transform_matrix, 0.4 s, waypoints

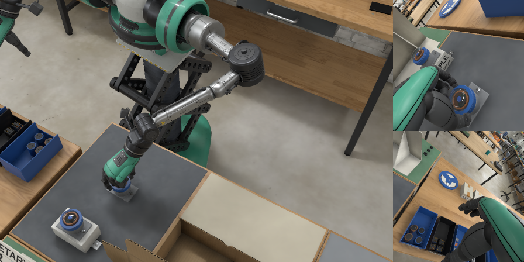R 560 15 1218, 0 0 -100, 100 0 0, 96, tips 15 -12 123, 21 106 124, 4 106 125, -13 107 122, -28 104 102. L 531 354 928, 0 2 -100, -95 30 1, 34, tips 15 -14 124, 14 -82 125, 6 -45 63, -10 -43 56, -22 -41 51. Base. Camera 914 952 2017, -48 -39 -78, -63 78 0
right matrix: 0.000 1.000 -0.001 0.560 1.000 0.000 0.000 0.015 0.000 -0.001 -1.000 1.218; gripper: 0.096; thumb: 0.015 -0.012 0.123; index: 0.021 0.106 0.124; middle: 0.004 0.106 0.125; ring: -0.013 0.107 0.122; little: -0.028 0.104 0.102
left matrix: -0.300 -0.954 -0.004 0.531 -0.954 0.300 0.019 0.354 -0.017 0.010 -1.000 0.928; gripper: 0.034; thumb: 0.015 -0.014 0.124; index: 0.014 -0.082 0.125; middle: 0.006 -0.045 0.063; ring: -0.010 -0.043 0.056; little: -0.022 -0.041 0.051
base: 0.000 0.000 0.000

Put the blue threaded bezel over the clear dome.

left matrix: -0.839 -0.545 -0.004 0.530 -0.545 0.838 0.012 0.355 -0.003 0.013 -1.000 0.928; gripper: 0.019; thumb: 0.016 -0.032 0.121; index: 0.017 -0.064 0.123; little: -0.021 -0.041 0.051
